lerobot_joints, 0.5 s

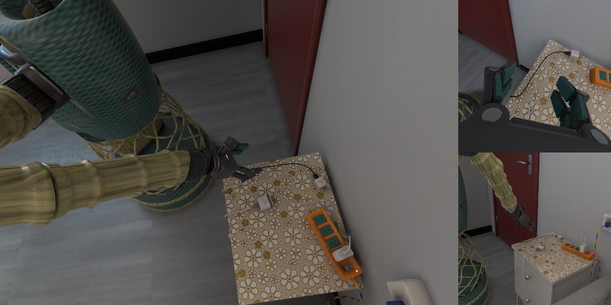R joints 129 20 34 129 0 11 122, 600 65 136, 25 63 -74, 88 -46 -9, 78. Torso joints 398. Camera 855 -185 891, -38 28 -88, 79 60 -14
{"j1.pos": 129.0, "j2.pos": 20.5, "j3.pos": 34.2, "j4.pos": 128.9, "j5.pos": 0.3, "j6.pos": 10.9, "j7.pos": 121.5, "grip.pos": 70, "t1.pos": 397.8}

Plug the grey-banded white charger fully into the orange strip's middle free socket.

{"j1.pos": 128.6, "j2.pos": 22.8, "j3.pos": 26.5, "j4.pos": 125.7, "j5.pos": 0.5, "j6.pos": 12.0, "j7.pos": 118.1, "grip.pos": 70, "t1.pos": 397.8}
